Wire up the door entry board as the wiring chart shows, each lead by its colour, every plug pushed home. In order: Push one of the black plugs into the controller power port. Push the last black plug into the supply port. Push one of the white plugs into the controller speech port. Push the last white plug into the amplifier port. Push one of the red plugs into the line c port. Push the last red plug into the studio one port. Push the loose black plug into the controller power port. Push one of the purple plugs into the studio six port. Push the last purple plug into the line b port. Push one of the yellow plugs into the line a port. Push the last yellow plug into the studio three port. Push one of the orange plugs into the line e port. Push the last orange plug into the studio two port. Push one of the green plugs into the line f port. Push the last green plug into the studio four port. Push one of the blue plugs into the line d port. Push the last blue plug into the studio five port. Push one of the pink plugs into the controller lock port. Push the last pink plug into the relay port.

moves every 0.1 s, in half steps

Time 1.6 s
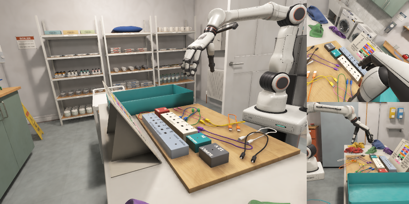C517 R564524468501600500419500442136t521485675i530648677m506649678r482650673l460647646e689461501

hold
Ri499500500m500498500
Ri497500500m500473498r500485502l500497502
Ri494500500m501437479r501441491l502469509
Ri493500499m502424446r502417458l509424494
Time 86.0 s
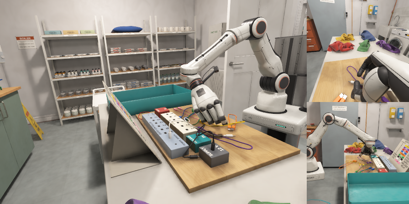C517 R573574416549586486479496402005t525547654i525586657m509561606r486557594l470556585e632476486

R501536511500496500500
R505524504
R504510501
R502502501500500500500
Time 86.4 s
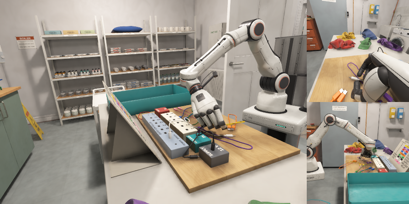C517 R573580418550586487481496402005t525547654i525586657m509561606r486557594l470556585e629478485

hold
hold
R506506495
R508512488500502500500
R512518483
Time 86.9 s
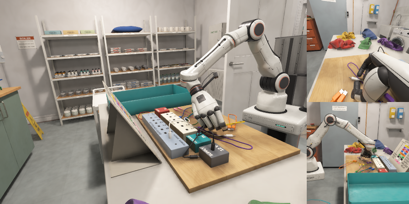C517 R574581417550586487480496402005t525547654i525586657m509561606r486557594l470556585e629478485

R513522479500504500500
R512524483
R509522490499502502500
R506518495
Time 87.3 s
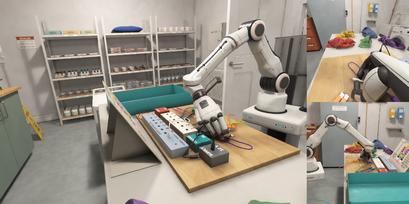C517 R576586413550585486479497402005t525547654i525586657m509561606r486557594l470556585e628479483

R502516499
R500514500
R502510501
R501508502
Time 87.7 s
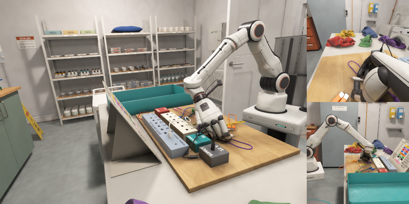C517 R576589412549586485479496402005t525547654i525585656m509561606r486557594l470556585e627479482

Rt499505500i500496501
hold
Ri500501500
Rt500503500
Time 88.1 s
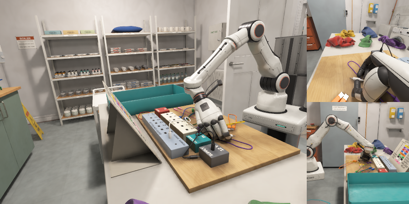C517 R576589412549586485478496402000t525551654i526584656m509561606r486557594l470556585e627479482

Rt500503500
Ri499501501
Rt500503501i499501501
Ri499501501
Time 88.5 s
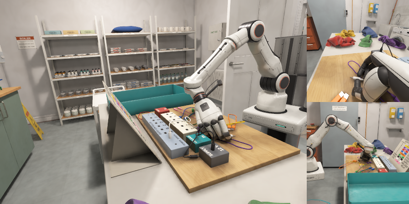C517 R576589412549586486479496402000t525553654i526586656m509561606r486557594l470556585e627479482

Rt499503500
Rt499503500
hold
Rt499503500
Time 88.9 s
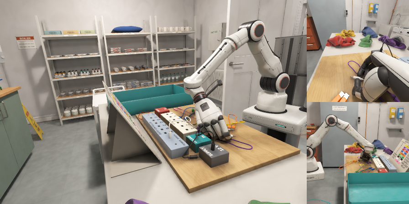C517 R576589412549586486479496402000t525555654i526586656m509561606r486557594l470556585e627479482

hold
Rt499503500
Rt499503500
hold
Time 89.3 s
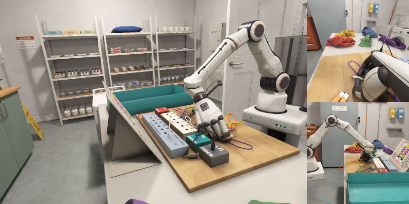C517 R576589412549586485479496402000t525557655i526586656m509561606r486557594l470556585e627479482

Rt499499500
Rt500502498i500497499m500500498r500500498l500500498
R500502500m500500497r500500497
R502492501i500498500m500500496l500500497
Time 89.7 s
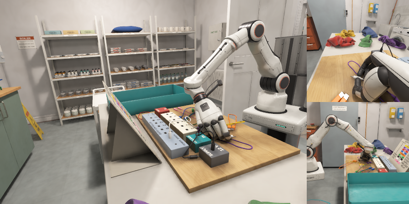C517 R576589412549586486479496402000t525557654i526585655m509562603r486557591l469556583e627479482

R501480502r500500498
R501468502i500498500
R501468502t500503499m500500498r500501498l501501498
R501474502i501497499m500501496r500501497l501501497
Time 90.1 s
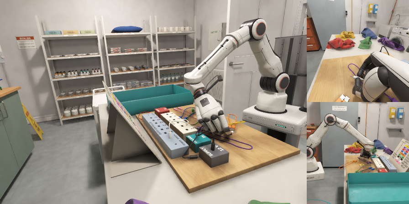C517 R576584412549586486478496402000t525558654i525584656m509562600r486558589l470556580e630478483

R500486500t500504498i501496498m500500496r500501496l501501497
R500492500t500505498m500500496r500501496l500501497
Ri500495498m500501497l500501497
Rt501506497i501494498m500501497r499501497
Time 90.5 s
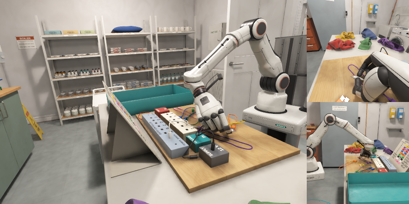C517 R576582412549586486478496402000t525558654i525584656m509563595r486559585l469558576e630477483

Rt501507496i501493497m500501497r499501497l500500498
R500494500t501508496m500500497l500501498
R498482499499498504500i501492497r500502498
R494470498495496511500t501509495i502492496m500500498r500502498l501501498
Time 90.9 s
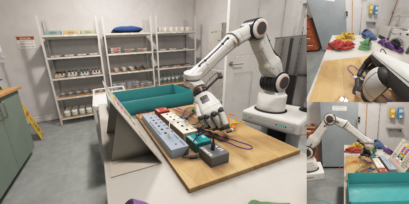C517 R576580412547587485479495402000t525558654i525584656m509563592r486560582l469559574e631477484

R490458497490494518500
R485452495488492526500t501510495i502491496m500501498r500501498l500500499
R478450491485490535500
R472450487483486541500t501512494i501489495l500500499
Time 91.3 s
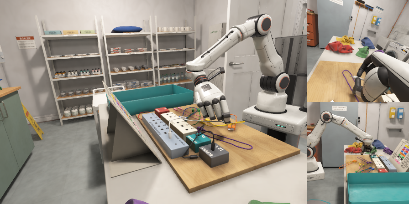C517 R570570410528594479489481402000t525558654i526584656m509564590r486561580l469559573e637472486

R471452487482484545500
R471456487482486547500t502513493i502488494l501500500
R470464489483486547500t502514493i503487493m500500501r500499501l501500501
R468468488485486548500i503486493m500499502
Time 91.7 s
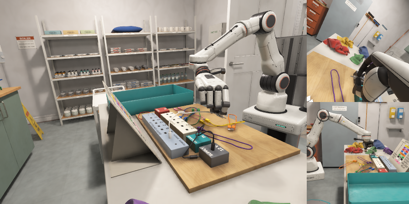C517 R561561406496595469510469405000t525558654i526584656m509564590r486561580l469559573e643469488

R469472486487486548500t502515492r500499502l501499502
R469478486489488549500i502485492
R468484488489488549500t502516491m500500501
R468490488492488548500
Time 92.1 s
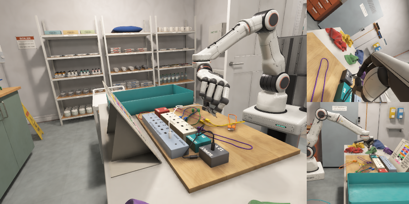C517 R552557402466585460530470410000t525558655i525584656m509563592r486560582l469558574e647467489

R466494488494490546500t502517490i503484491
R469500486495492544500t503517490i504483491m500500499r500500499l500501499
R471506487497492545500t503518489
R470510489499492544500i503482490
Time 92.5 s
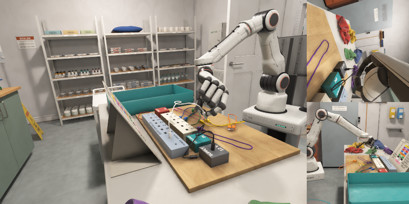C517 R543557399443568455545480413000t525559654i528584657m509563591r486560581l469559574e647468488

R472516489500494540500t502519489r499501499
R478522491500496534500t503519488i502481489
R485530495501496525500
R490534499501498517500t503520488i504480489m500501499r500500499
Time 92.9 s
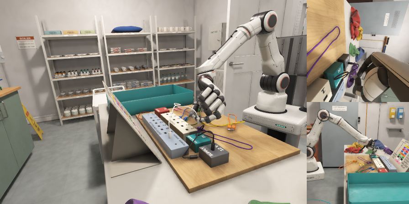C517 R538561397431556453551491414000t525559654i525584656m509563591r485561581l469559573e644469487

R496532499501500509500i504481489m500501498l501500499
R500528500501500504500t503516491i503485492m500501498r500501498l500501498
R501520502t502512493i502489494m500501497r500501497l500501498
R501514502t502509495i502491496r500501498
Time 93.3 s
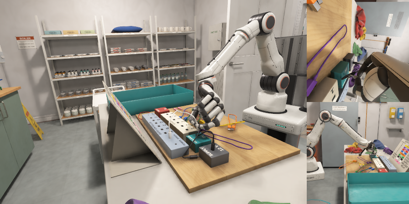C517 R537567397429553454551494414000t525559655i525584656m509564589r486561579l468560572e641471485

R502506501m500500499
Rm500499501l501500501
hold
hold
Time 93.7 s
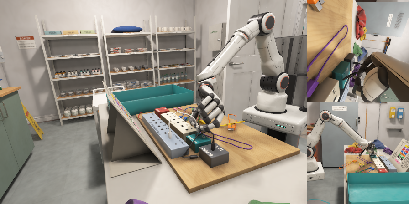C517 R537568397429553454551494414000t525559655i526584656m509564588r486562578l468560572e640471485

R500500500497500510500
R500504500494500519500
R502510501493500523500t501511494i501490495r500500501
R502510501493500523500t501510494i501491495
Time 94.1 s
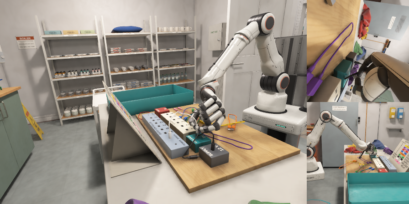C517 R537569396423541452552498415000t525559655i525584656m509564588r486562579l469560572e640471484

R502508501496500513500t501510495
R502508501
R502506501499500502500
R501506502
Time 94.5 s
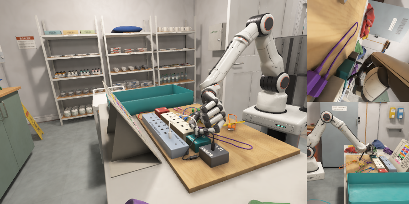C517 R537571396421537452552499415000t525559655i525584656m509564588r486562579l469560572e638472484

R501506502
R501506502
R502506501t502512493i502488494
Rt503514492i503486493
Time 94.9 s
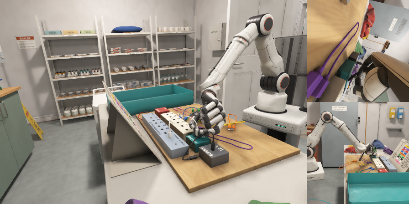C517 R537572396421537451552499415000t524559654i525584656m509564588r486562579l469560572e638473483

Rt503517491i503484492
Rt504519489i504482490
Rt504521488i504480489
R501500502t504522487i504479488
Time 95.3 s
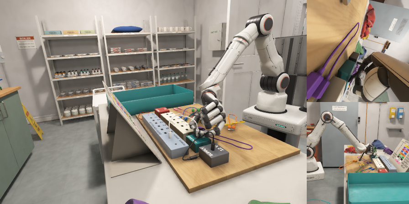C517 R537572396421537451552499415000t524559655i528584656m509564588r486562579l469560572e638473483

R501486502
R501480502t504520488i503480489
R502486501t504518489i504482491r499500499
Rt503514492i503486493m500501499r499501498l500500499
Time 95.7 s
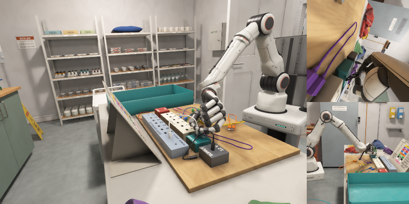C517 R537570396421537452552499415000t524559655i526584656m509564588r486561579l469560572e639472484

Rt502510494i501490495
Rt501510494r500500499
Rm500500501
hold
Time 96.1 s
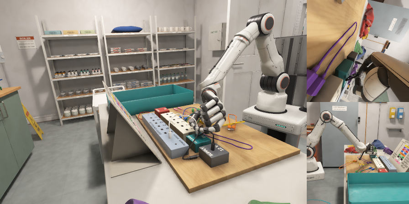C517 R537570396421537452552499415000t524559655i526584656m509565588r485562578l468560571e639472484

hold
R501500502
hold
R501500504498500501500
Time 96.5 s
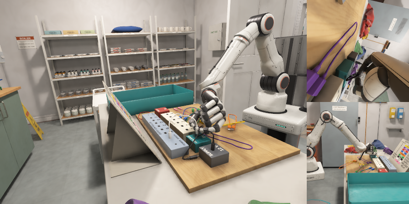C517 R537570396421537451552499415000t524559655i526584656m509565589r485562578l468560571e639472484

R501500504
R501502502498500501500
R502504501
R501506502
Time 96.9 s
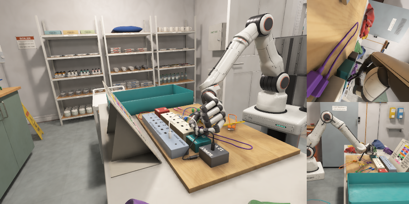C517 R537571397421536451552498415000t524559655i526584656m509565589r485562578l468560571e638473484

R501506502
R501506502
R502508501
R502506501t502511494i502489495m500499500r500500501l501499501
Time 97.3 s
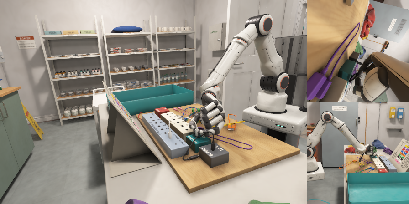C517 R537573397421536451552498415000t524559655i526584656m509565589r485562578l468560571e637473483

Rt502512493
Rt502515492i502486493
Rt503517491i503484492
R501502502t504520489i504481490
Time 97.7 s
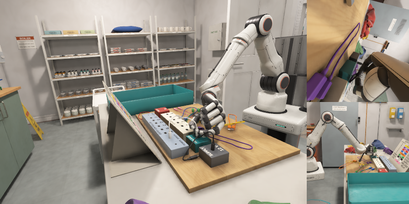C517 R537573397421536451552498415000t524559655i526584657m509564589r486561579l468559572e637473483

R503506503496500499500t504522487i504479488
R505510504490500499500t504522486i503478487
R505518506492500498500
R503522505496500499500t504522486i499477486
